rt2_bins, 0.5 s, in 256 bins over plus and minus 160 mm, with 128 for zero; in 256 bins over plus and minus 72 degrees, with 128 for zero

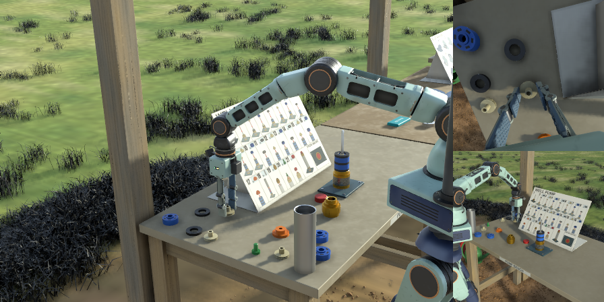R 568 384 846, 1 0 -100, 40 -91 0, 41. Base. Camera -872 1195 1656, 81 -46 -35, -51 -86 -4

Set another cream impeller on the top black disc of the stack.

0 106 82 192 128 128 130 196 128 128 128
